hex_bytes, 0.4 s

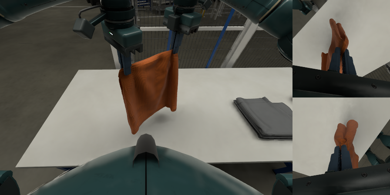R 107 199 425, -3 100 4, 61 5 -79, 4. L -62 199 293, -3 100 4, -62 -5 79, 7. Base. Head 0 48. Camera 1422, 0 74 67, 100 0 0

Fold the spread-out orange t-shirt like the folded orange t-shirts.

7C58797E584A818A41FFF80B95D7F87B97E8A46F67800800800800800
